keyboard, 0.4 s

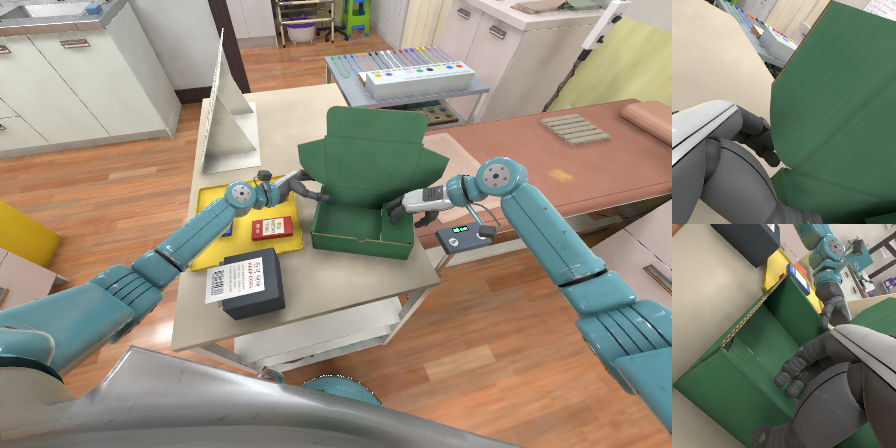R 174 488 362, -8 98 18, -98 -11 18, 42, tips 15 18 124, 21 75 125, 4 75 125. L -28 482 468, 96 27 -7, -3 -18 -98, 60, tips 16 -9 124, 21 -84 126, 4 -84 125. Base. Head 12 54. Camera 554, 0 81 59, 100 0 0

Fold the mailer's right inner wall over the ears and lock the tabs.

R> f4 l2 x1 L> x3
